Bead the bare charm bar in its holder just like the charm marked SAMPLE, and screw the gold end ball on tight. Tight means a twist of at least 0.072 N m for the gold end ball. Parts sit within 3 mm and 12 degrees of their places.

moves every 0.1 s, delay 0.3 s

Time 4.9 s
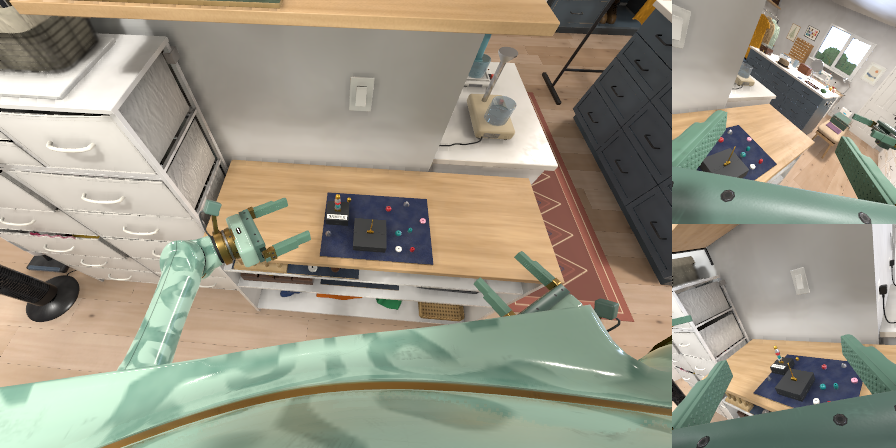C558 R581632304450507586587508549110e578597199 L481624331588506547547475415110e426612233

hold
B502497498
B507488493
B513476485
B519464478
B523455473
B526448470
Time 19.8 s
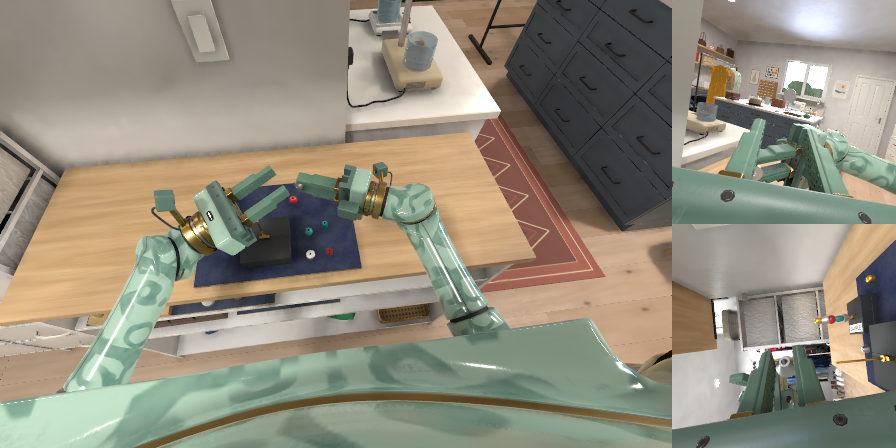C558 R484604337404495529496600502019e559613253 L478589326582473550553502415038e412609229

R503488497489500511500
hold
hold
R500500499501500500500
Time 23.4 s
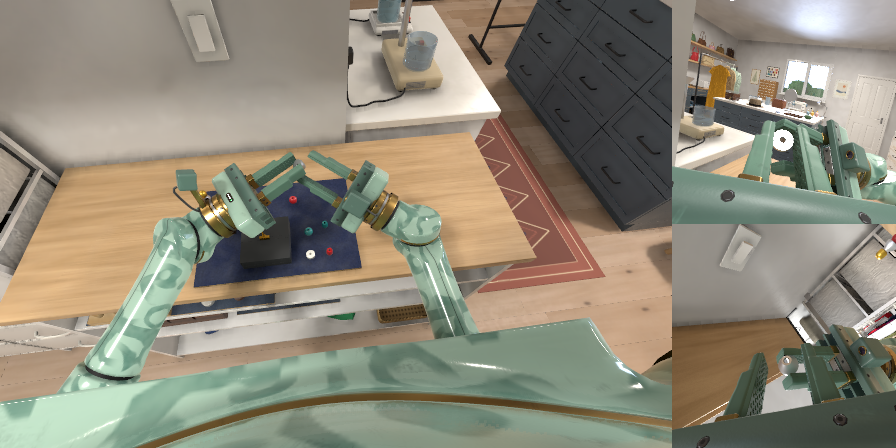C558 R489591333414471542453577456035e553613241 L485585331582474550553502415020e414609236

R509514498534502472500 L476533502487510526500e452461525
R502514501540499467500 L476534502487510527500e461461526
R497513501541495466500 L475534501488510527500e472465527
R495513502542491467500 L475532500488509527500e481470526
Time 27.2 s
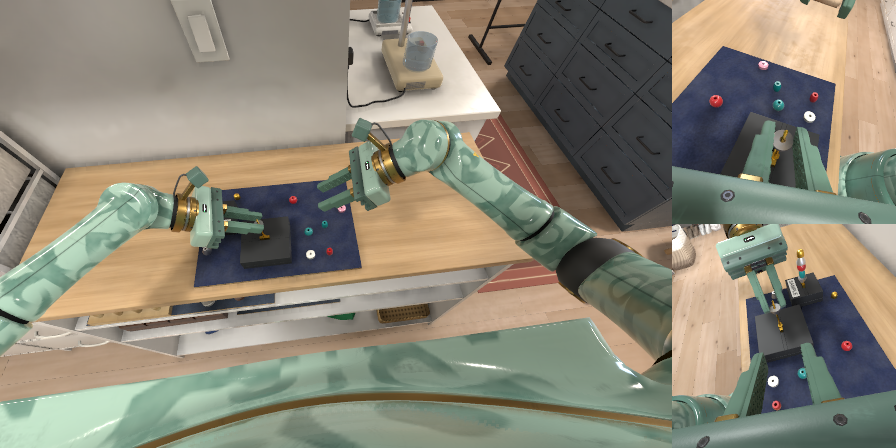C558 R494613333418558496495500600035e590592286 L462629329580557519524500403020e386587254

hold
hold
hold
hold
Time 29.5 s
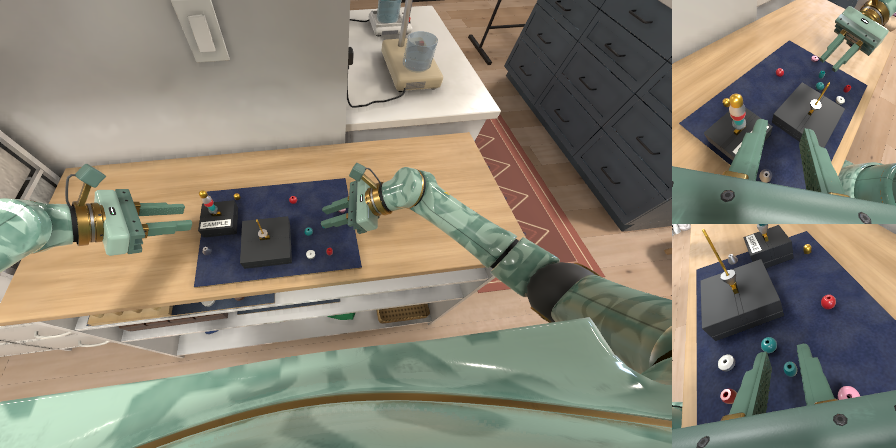C558 R494643340419558506508500600028e582600280 L427616327568557545556500417034e368569235

R501500500
R500501500
R499508500
R498515501
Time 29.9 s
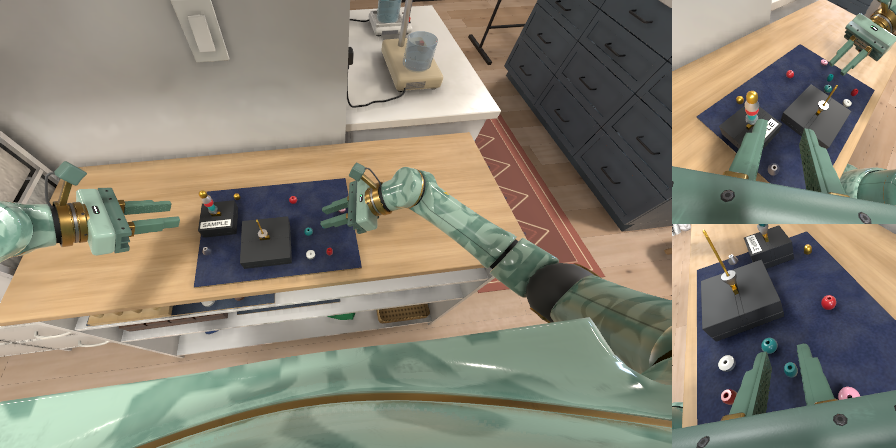C558 R494643340419558506508500600028e581600280 L423614327566557548559500419034e367565232

R497516501
R497513501
R498509500
R499505500
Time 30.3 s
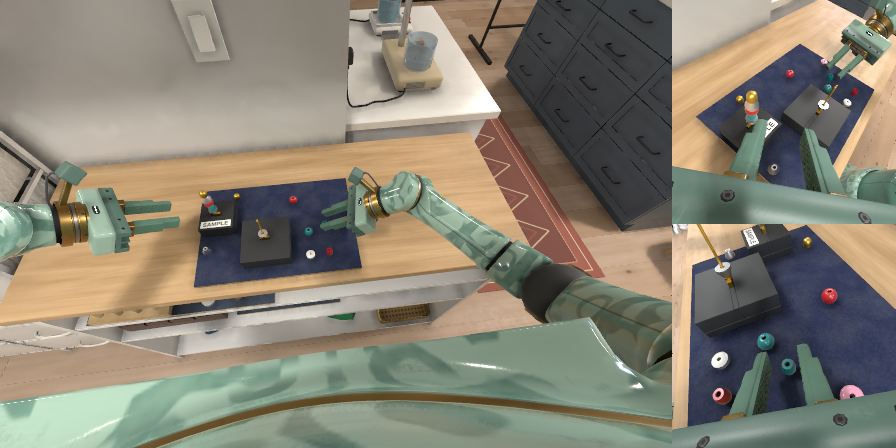C558 R494647340419558506508500600028e580600280 L423614327566557548559500419034e367565233

hold
hold
hold
hold
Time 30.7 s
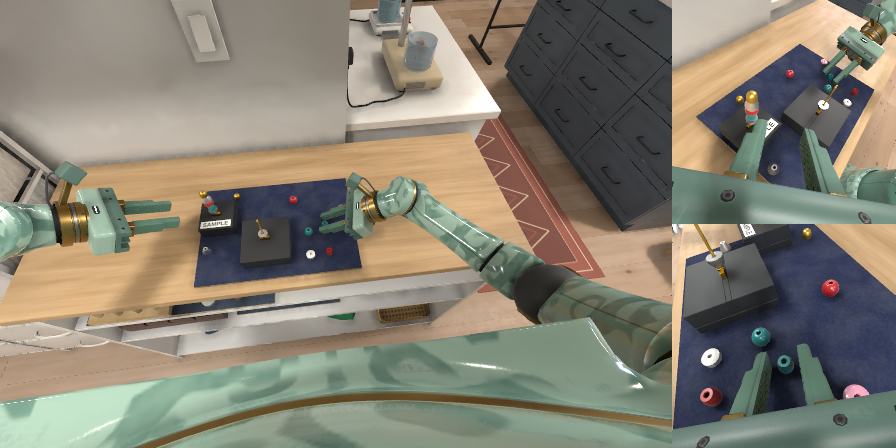C558 R493651341419558506508500600028e577601280 L423614327566557548559500419034e367565233

R500500500500500500483
hold
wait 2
R500497499
R497484498
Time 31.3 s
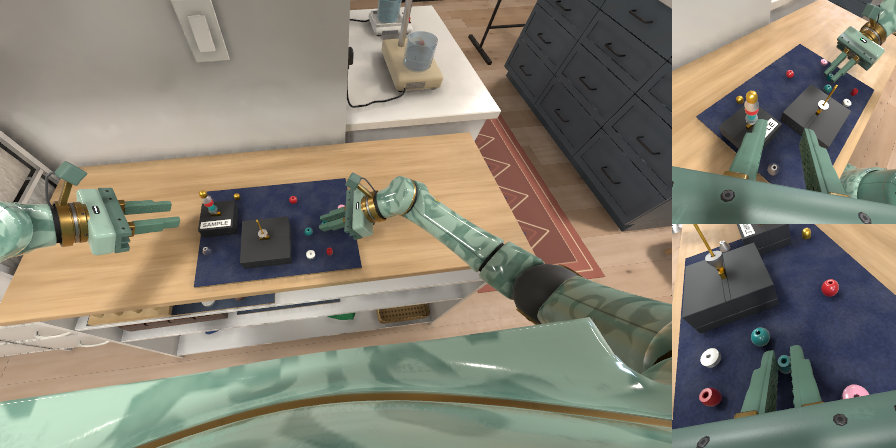C558 R493651341419558506508500600014e577601280 L423614327566557548559500419034e367565233

R492470496500499500500
R480462492500498500500
R467460488500496500500e491497510
R462460486500496500500e484497512
R461460486500496500500e481495514
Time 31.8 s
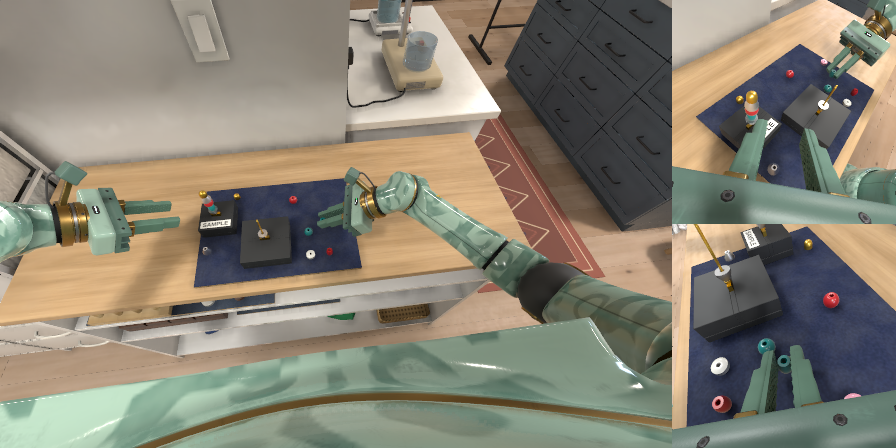C558 R491644340419559506507500600014e579600281 L423614327566557548559500419034e367565233

R460461486500496501500
R459464485500496501500
R461472485500496500500
R465481486500496500500
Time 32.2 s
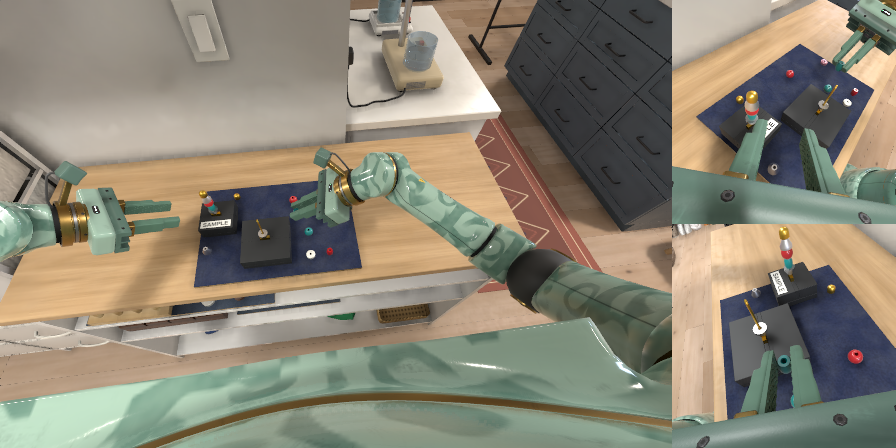C558 R476627335419559502502500600014e574598286 L423614327566557548559500419034e367565233

R478490491
hold
hold
hold
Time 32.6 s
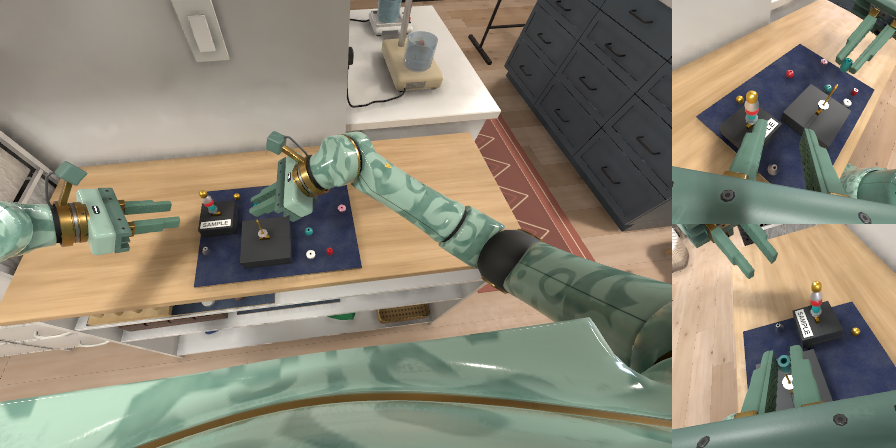C558 R459616329419559497496500600014e563595292 L424614327566557548559500419034e367565233

hold
hold
R502505499
R505511499
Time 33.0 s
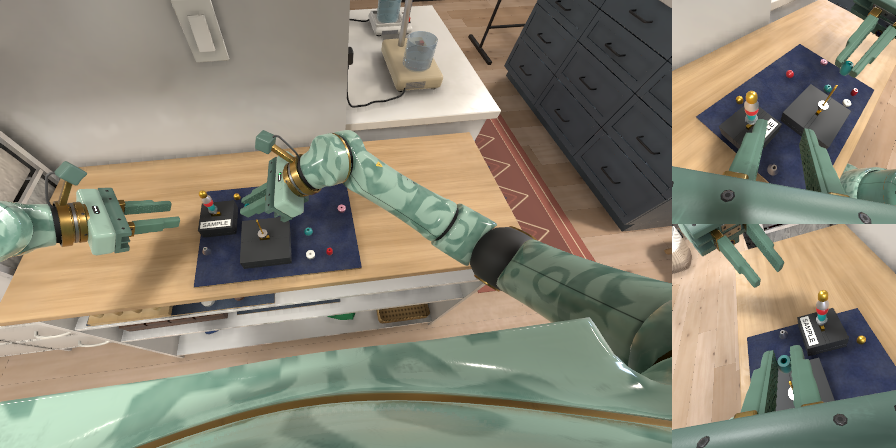C558 R457615329419559497496500600014e561595292 L423614327566557548559500419034e366565233

R504515499
R502516499
R501513499
R501510499
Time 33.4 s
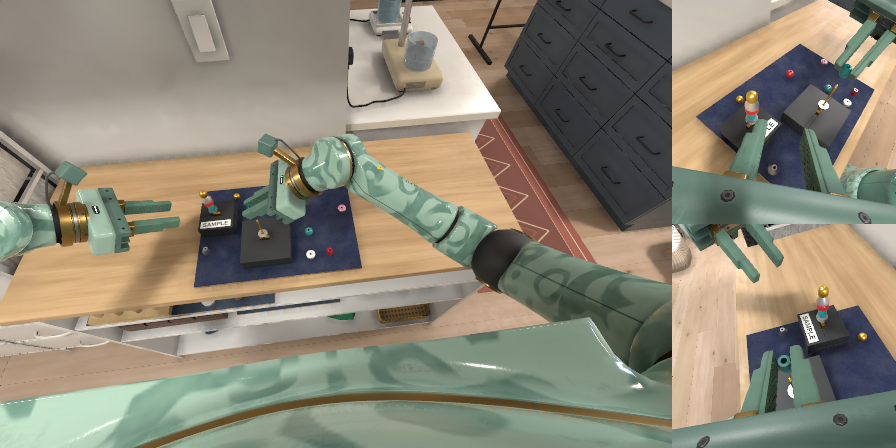C558 R458617328419559497496500600014e562596291 L423614327566557548559500419034e367565233

R500509500
R500512500
R500517500e496506493
R500522500e495507491
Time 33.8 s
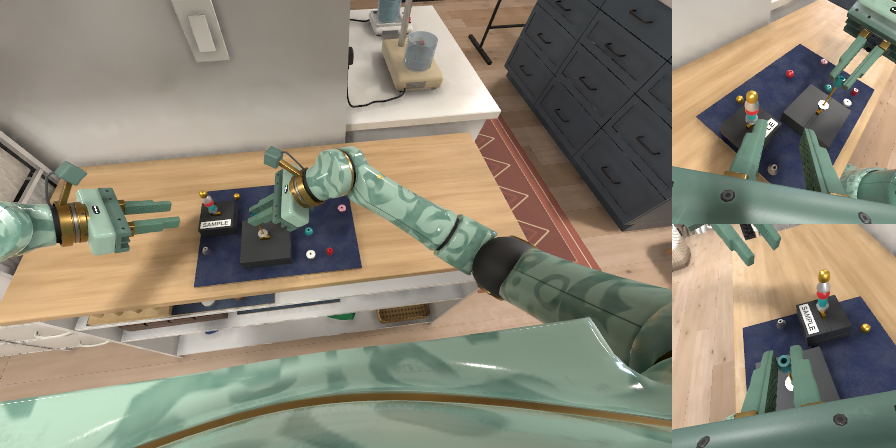C558 R459623328419559497496500600014e562597289 L423614327566557548559500419034e367565233

R501522500
R501519499
R500513500
R500507500
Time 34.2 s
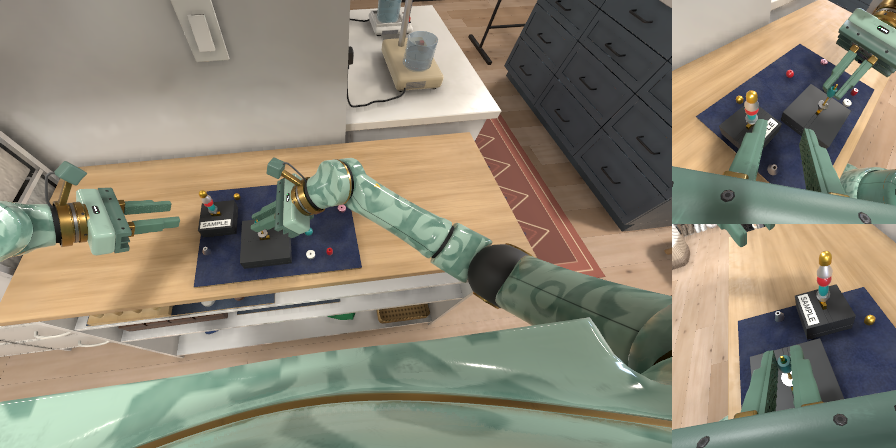C558 R459630328419558496496500600014e561599287 L424614326566557548559500419034e367565233

hold
hold
hold
R501500500500500499514
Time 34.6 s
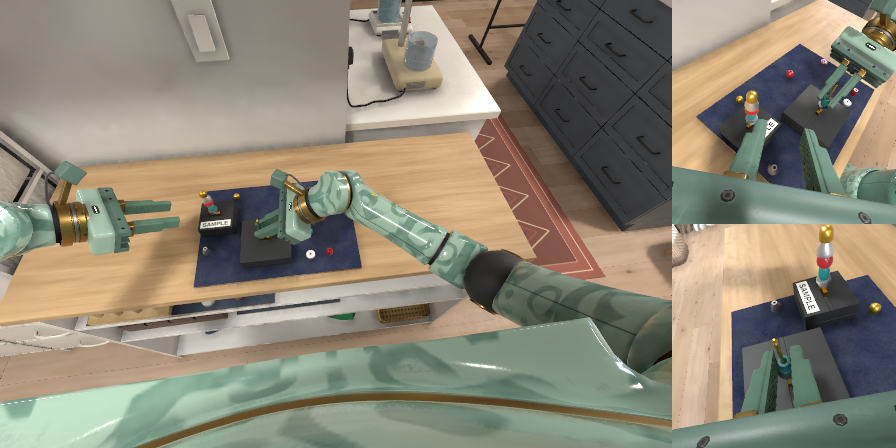C558 R459636328419558496496500600014e559600285 L423614327566557548559500419034e367565233

hold
R500500500500500500500
hold
hold
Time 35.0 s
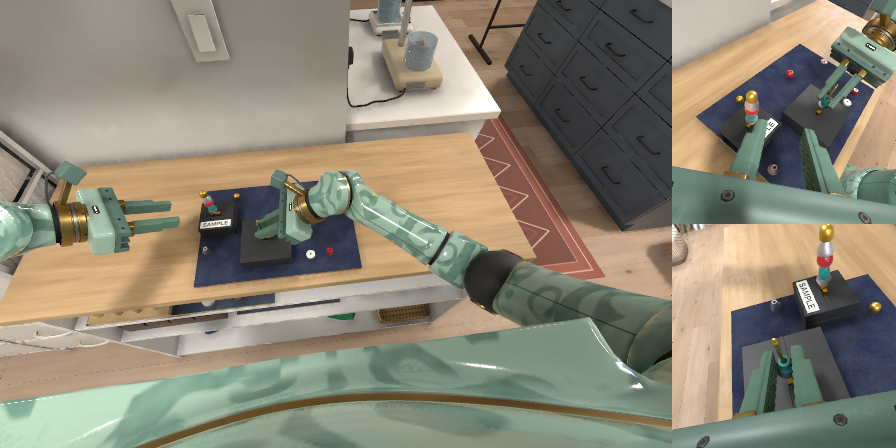C558 R459637328419559496496500600028e560600286 L423614327566557548559500419034e367565233

hold
R513491502500500500504
R526485507500501500500
R527493522500504501500
R521506539500508502500
